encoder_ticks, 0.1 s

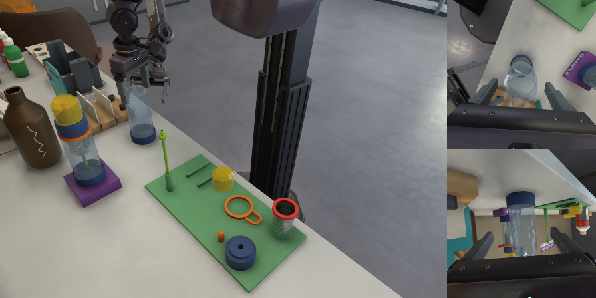R joints 49 76 -123 115 35 15 47, 353 -168 899, 58 74 -34, -79 61 0, 110. L joints 104 -7 -115 89 -64 14 127, 402 -97 974, 0 0 -100, 86 51 0, 91. Torso joints 810. Base. Camera 668 718 1454, -44 -62 -65, -82 58 1
2608,2915,644,3352,2446,2217,2579,110,3230,1964,744,3058,1323,2208,3498,91,810,0,0,2048

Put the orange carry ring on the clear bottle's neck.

2603,2845,660,3320,2453,2172,2594,110,3281,2047,777,3157,1297,2222,3519,91,811,0,0,2048
